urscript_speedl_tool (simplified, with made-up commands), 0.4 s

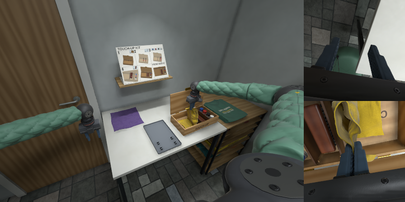R 337 613 841, 0 100 0, -90 0 -44, 3. L -369 618 535, 0 100 0, 91 0 42, 50. Base. Head -35 32. Camera 781, 0 54 84, 100 0 0

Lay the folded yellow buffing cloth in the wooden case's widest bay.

right: speedl(in_tool([0.000, -0.042, 0.047, 0.00, 0.00, 0.00]), a=5)
right: rq_move(254)
left: speedl(in_tool([0.000, 0.000, 0.000, 0.00, 0.00, 0.00]), a=5)
left: rq_move(138)
set_base([0.000, 0.000, 0.000])
set_head([0.00, 0.00])
